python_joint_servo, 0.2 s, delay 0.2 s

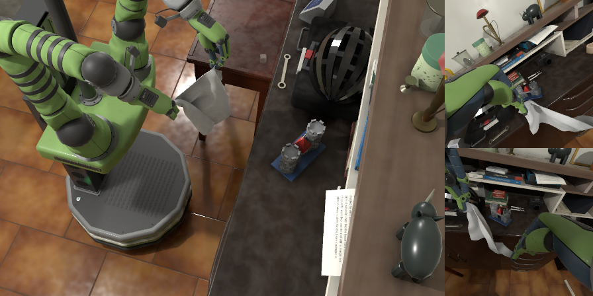R joints 45 -33 33 102 17 64 4, 412 -249 1442, 9 35 -93, 96 -27 -1, 0, tips 16 32 146, 15 46 146, 6 37 69. L joints -44 21 19 68 -51 73 49, 504 -110 1503, 20 -10 -98, -96 19 -21, 0, tips 16 -28 147, 15 -43 144, 7 -37 69. Torso joints 527. Camera 739 -908 2548, -13 47 -88, 96 28 1
right.servo_j([0.787, -0.580, 0.584, 1.786, 0.299, 1.115, 0.077])
right.gripper.move(0.000)
right.move_thumb(0.016, 0.032, 0.146)
right.move_index(0.015, 0.046, 0.146)
right.move_middle(0.006, 0.037, 0.069)
left.servo_j([-0.773, 0.365, 0.323, 1.193, -0.884, 1.272, 0.848])
left.gripper.move(0.000)
left.move_thumb(0.016, -0.028, 0.147)
left.move_index(0.015, -0.043, 0.144)
left.move_middle(0.007, -0.037, 0.069)
torso.move(0.527)

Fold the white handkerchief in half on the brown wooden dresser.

right.servo_j([0.587, -0.635, 0.419, 2.087, 0.586, 0.838, 0.025])
right.move_thumb(0.017, 0.065, 0.140)
right.move_index(0.022, 0.012, 0.124)
right.move_middle(0.007, 0.037, 0.067)
left.servo_j([-0.960, 0.579, 0.296, 0.821, -1.069, 1.520, 0.588])
left.move_thumb(0.017, -0.061, 0.141)
left.move_index(0.021, -0.012, 0.125)
left.move_middle(0.006, -0.037, 0.067)
